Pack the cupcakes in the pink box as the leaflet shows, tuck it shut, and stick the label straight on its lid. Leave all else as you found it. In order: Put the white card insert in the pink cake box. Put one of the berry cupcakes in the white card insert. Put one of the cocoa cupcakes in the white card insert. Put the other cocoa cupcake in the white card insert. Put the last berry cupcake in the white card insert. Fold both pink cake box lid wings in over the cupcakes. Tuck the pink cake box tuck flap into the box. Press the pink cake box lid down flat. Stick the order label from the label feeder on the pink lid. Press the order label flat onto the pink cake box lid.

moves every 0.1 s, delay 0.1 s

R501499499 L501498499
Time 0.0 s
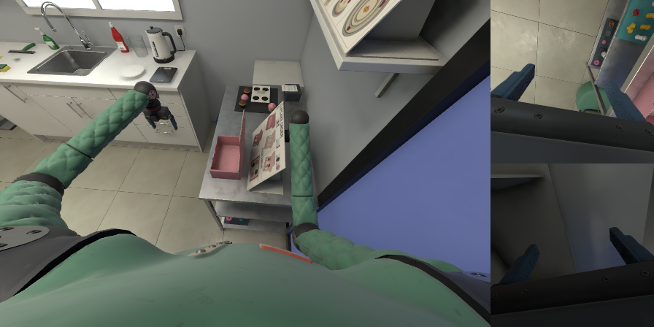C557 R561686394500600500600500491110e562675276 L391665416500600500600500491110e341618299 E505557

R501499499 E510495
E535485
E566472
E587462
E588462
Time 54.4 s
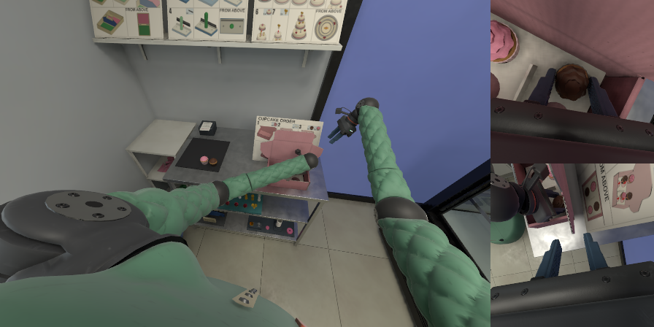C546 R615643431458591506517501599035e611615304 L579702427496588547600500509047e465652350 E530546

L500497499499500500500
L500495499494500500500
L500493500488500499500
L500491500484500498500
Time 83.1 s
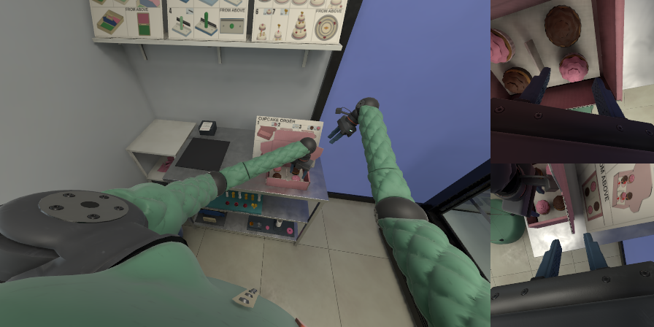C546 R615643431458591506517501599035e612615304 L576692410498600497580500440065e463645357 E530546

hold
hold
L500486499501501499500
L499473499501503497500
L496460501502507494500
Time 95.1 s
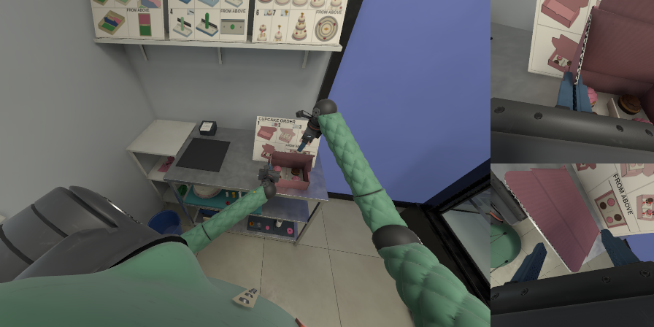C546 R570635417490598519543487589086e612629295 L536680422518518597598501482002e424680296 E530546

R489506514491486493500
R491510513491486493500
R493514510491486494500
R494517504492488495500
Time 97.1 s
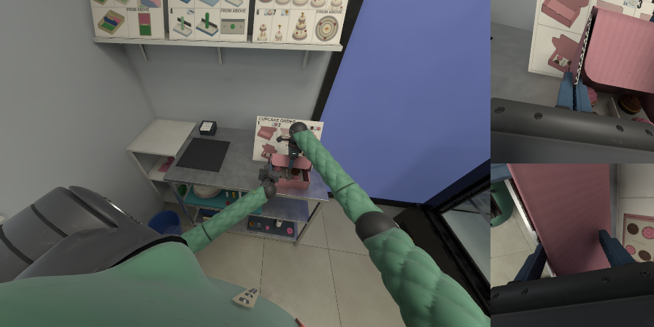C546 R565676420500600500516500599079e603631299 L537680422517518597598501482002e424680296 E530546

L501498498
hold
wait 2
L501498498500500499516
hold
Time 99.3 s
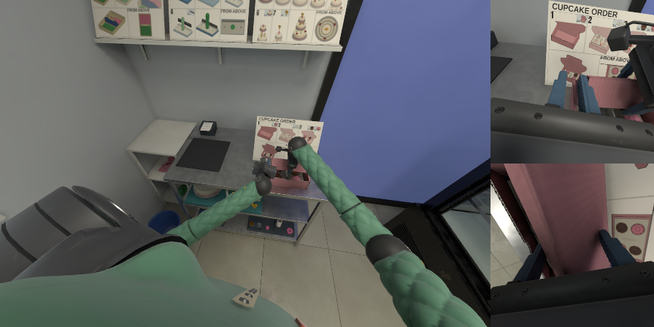C546 R564681419506594535516465592081e611643283 L526656418519521596596517478023e408673307 E530546

R499512493 L476495548500504514503e478471546
R499510492496500501500 L473499547500504514500e476471541
R499507492490500502504 L469503545500504514500e474470537
R499504492486500503500 L466506542500504514500e472468533
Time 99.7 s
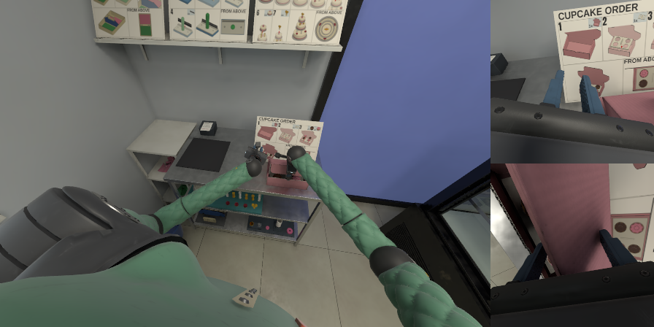C546 R564685417507592539516460590081e612645281 L516655439519524595589536472026e397661324 E530546

R499501493484500503507 L462509538500504514505
R499500492484500503500 L459509534500504514500
R499500491484500503506 L456511532500504515500
R499502490484500503500 L456512530500504514500e472467519
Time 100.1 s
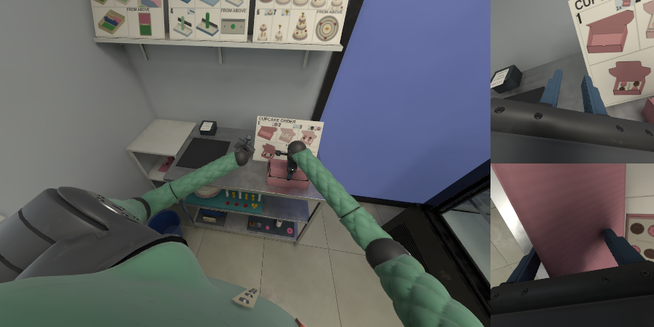C546 R564685414503598520517480596101e609641286 L499660455519528594578554468031e383647331 E530546

R500503491486500502504 L456513528500504514504
R499505491488500502500 L456513528500504514500
R500507493492500501500 L455512530500504515503
R500506495496500501500 L456512531500504515500
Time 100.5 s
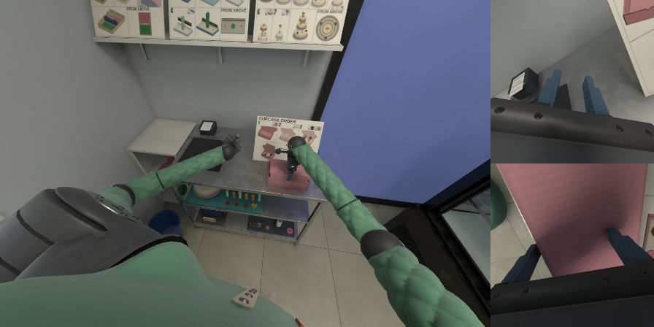C546 R564687411501600503517497598105e606639290 L481666468519532593563569464038e372634337 E530546

R500505496 L456511531500504514500e490472517
R501505497 L456511532499504514500
R500504497 L456510533500504514500
L457511533500504514500
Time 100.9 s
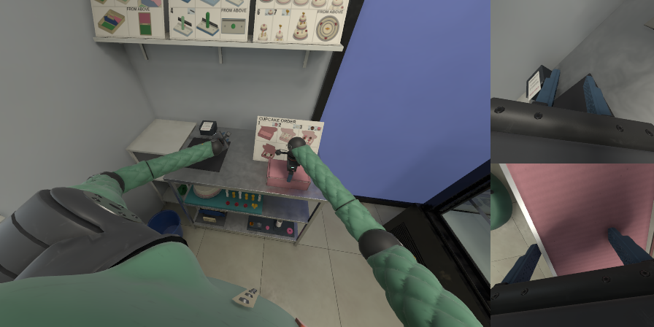C546 R564689410500600502517498599105e606640289 L463672482517536592545580460038e367623342 E530546

L457510534500504515500
L458509534500504515500
L458510534500504514500
L458510535499504514500
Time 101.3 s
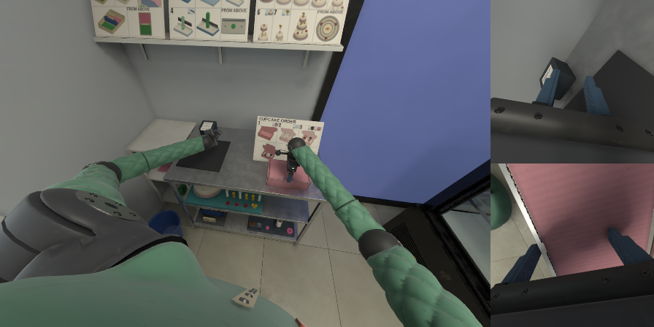C546 R564689410500600502517498599105e606640289 L445677497515539591525588459038e368616348 E530546

L459509534499504514500
L458508535500504515500
L463507530500503513500
L470505524500503510500
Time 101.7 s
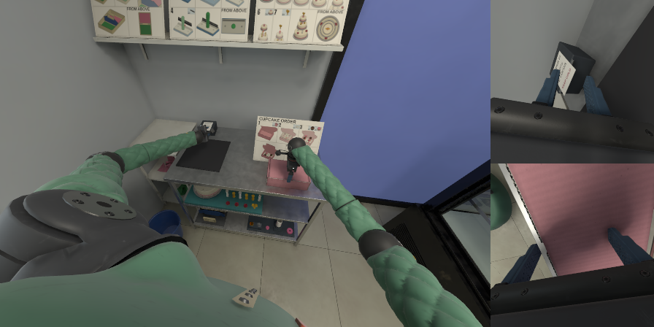C546 R564689410500600502517498598105e606640289 L428682512512542590504590457038e372611355 E530546

L481502515500502507500
L492500505
hold
hold
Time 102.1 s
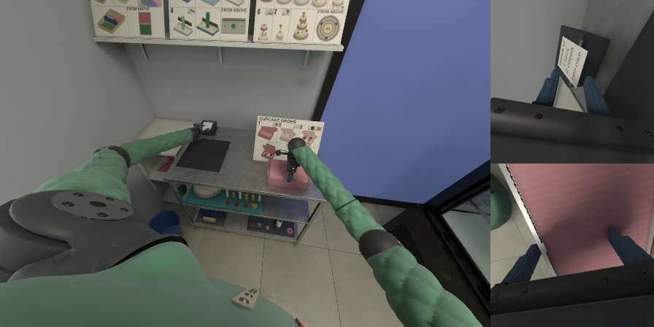C546 R564689410500600502517498598105e607640288 L421683518511543590496590458038e375609357 E530546

R500501498
hold
hold
L501500497
hold
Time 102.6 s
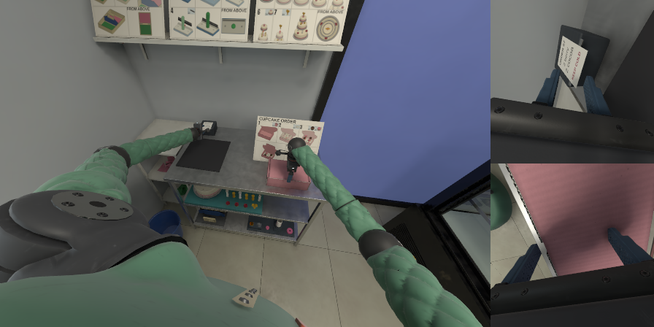C546 R564689410500600502517498599105e606640289 L421684518511543590496590457038e375609358 E530546

hold
hold
R501488498 L501500505
R503475499499500500482 L502502512501499501500
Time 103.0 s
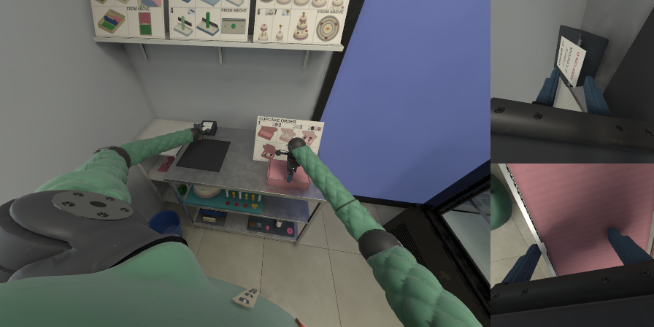C546 R564689410500600502517498599105e606640289 L421684518511543590496590457038e375610358 E530546

R515467505 L504504516
R528469510499500500460 L502505516
R540477514499500500460 L502505515
R543488515500499500465 L502503512500500500476
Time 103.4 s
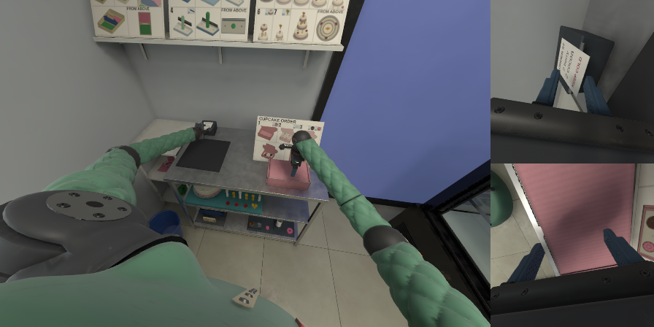C546 R572678413500600500517500599071e611633292 L422687526510542590495591458038e385613363 E530546

R540494513 L501501505
R532495511 L499499500500500500462
R518496506 L499498496
L499498495
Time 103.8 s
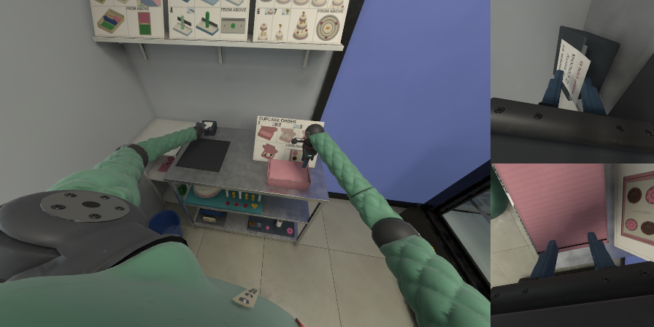C546 R587676419500600500516500599047e614628293 L421688528510542590495591458007e387613364 E530546

hold
hold
hold
L501492497
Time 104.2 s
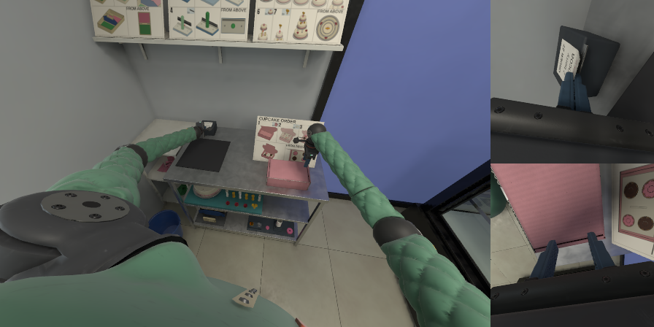C546 R587676419500600501516499599047e615628294 L422688528510542590495591458000e387613364 E530546

L501484498
L500476500
L500471501
L502466500
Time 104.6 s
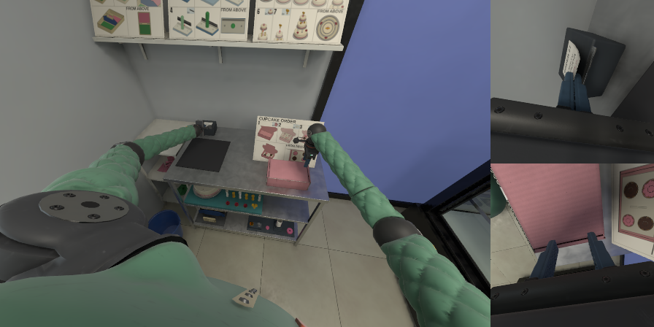C546 R587676419500600501516499599047e614628293 L422681529510542590495591458000e383607365 E530546

L503461499
L509461493501500500500
L517463485e493485503
L527469475501501500500e491488499
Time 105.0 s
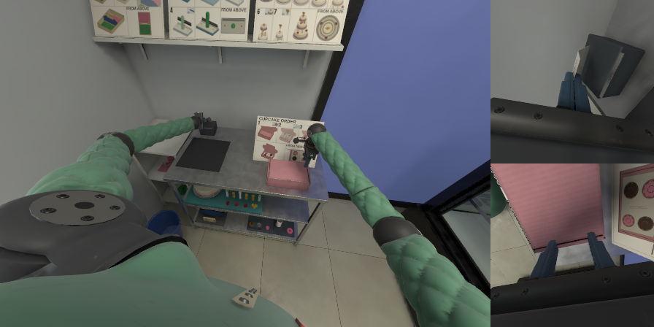C546 R587676419500600501516499599047e615628293 L424666528510541590495591459000e375597364 E530546

L534473470501501500500
L539479465501501500500
L541483463502501499500
L541488463
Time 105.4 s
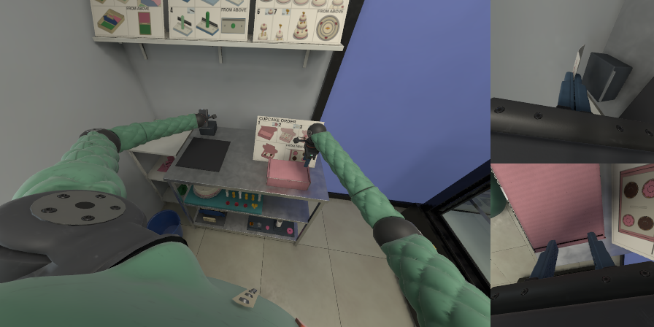C546 R587675419500600501516499599047e615628294 L439656515510540591495592460000e368594361 E530546

L541491463502500500500
L542493462
L542496462502501500500e508510502
L542497463
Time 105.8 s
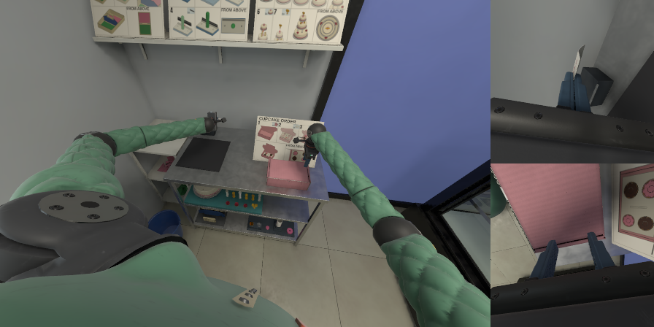C546 R587676419500600501516499599047e614628294 L456653500511538592495592462000e367595359 E530546

L542498463
L543499463501500500500
L543500463502500499500
L543499462502501499500
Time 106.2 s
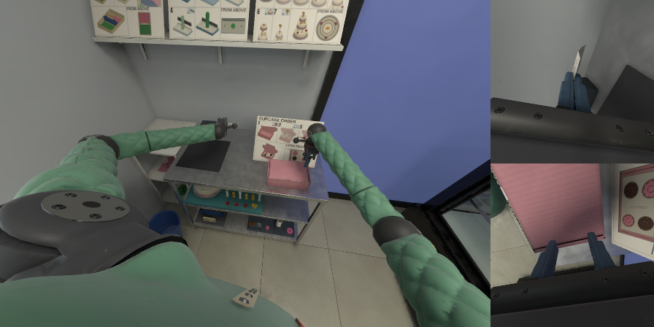C546 R587675419500600501516499599047e614628294 L474653485512536592495593464000e370601359 E530546

L541497463502501500500e519517506
L542497463
L543496463502500500500
L543496464
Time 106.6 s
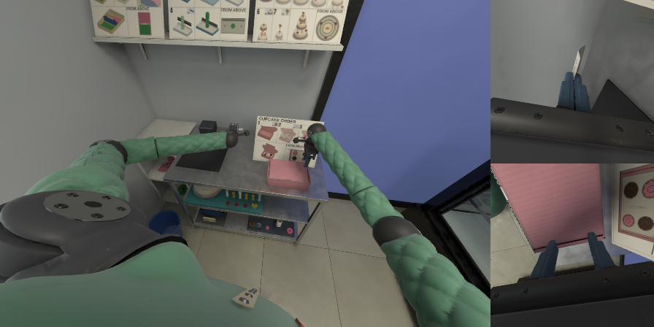C546 R587675419500600501516499599047e614628294 L491653470513534593495594466000e376607360 E530546

L543496464502501500500
L544496464e528520507
L543496464e530520507
L543497464502500500500e532522506
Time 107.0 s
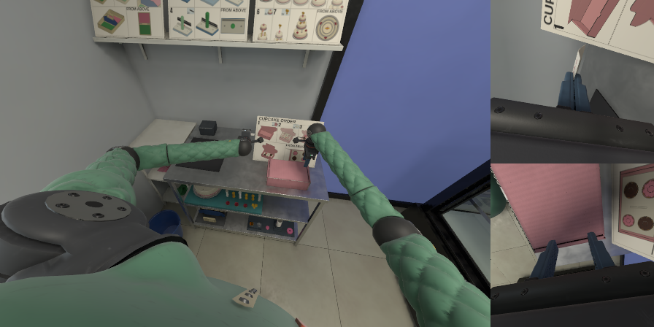C546 R587675419500600501516499599047e614628294 L509652455513532594495595468000e385615362 E530546

L544499463e535525505
L544500464502500499500e537525504
L545502464
L544504464501501500500
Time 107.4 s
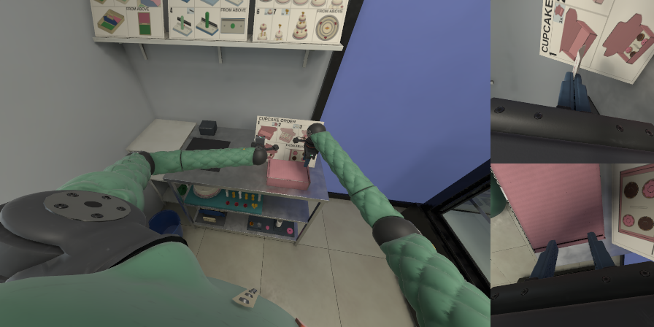C546 R587675419500600501516499599047e614628294 L527652440514530594496595470000e398624363 E530546

L544505464502501500500
L544508465e543524499
L543511466502500500500e543522498
L543515467e543523496
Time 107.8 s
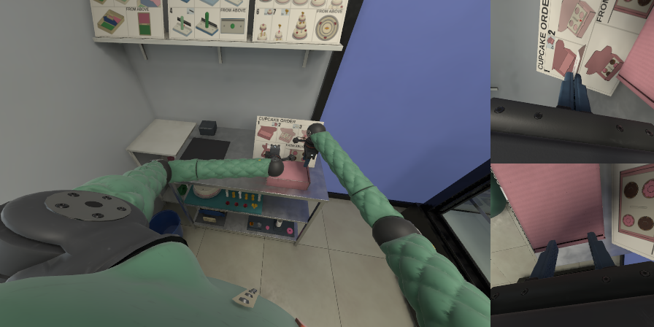C546 R587675420500600501516499599047e613628295 L545656426515528595496596472000e413634362 E530546

L540521468501501500500e542524492
L534525473501501500500e536522491
L525529479502500500500e529518490
L515529486
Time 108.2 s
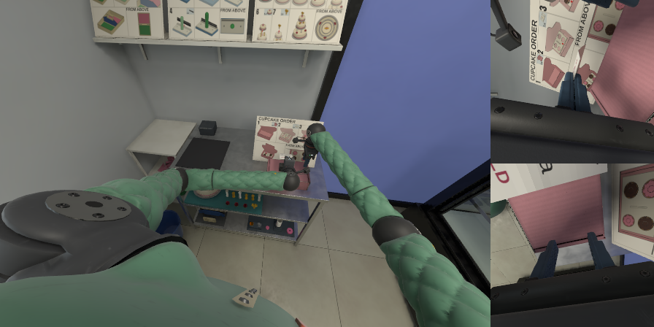C546 R586675420500600501516499599047e613628295 L560665415515527595495596474000e427643358 E530546

R500498499 L508526492
L503515497500501500500
hold
hold
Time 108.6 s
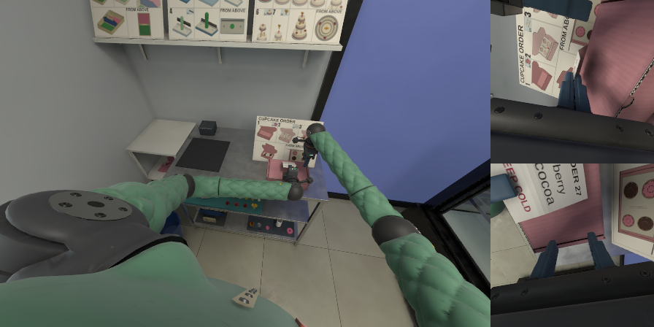C546 R586676420500600501516499599047e613628295 L563675412516526595495597475000e429646356 E530546

L500498498
R501498498
hold
L500498499
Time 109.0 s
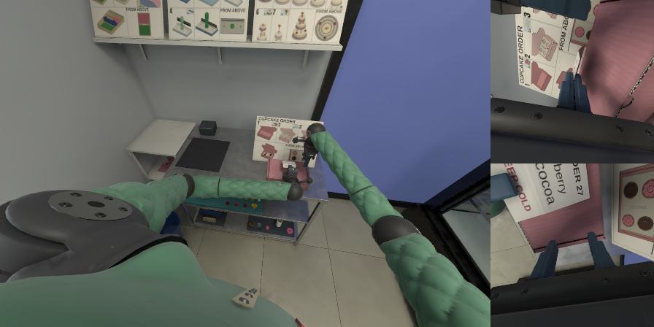C546 R586676420500600501516499599047e613628295 L563675412516526595495597475000e429646356 E530546

L500498500
hold
L500498499
hold
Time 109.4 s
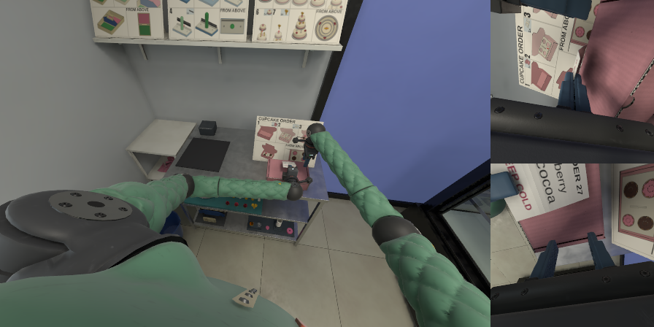C546 R586676420500600501516499599047e613628295 L563675413516526595495597475000e429646356 E530546

hold
L500505499
L500511499
L500515497499500500500
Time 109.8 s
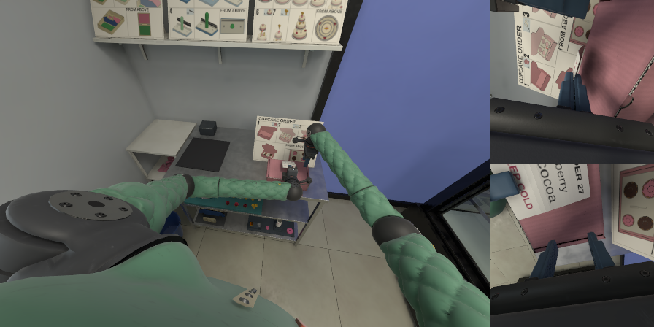C546 R586676420500600501516499599047e613628295 L563677413516526595495597474000e429647355 E530546

L500514495497500500500
L500516494494500500500
L500514494494500501513e505502500
L500509495496500501500
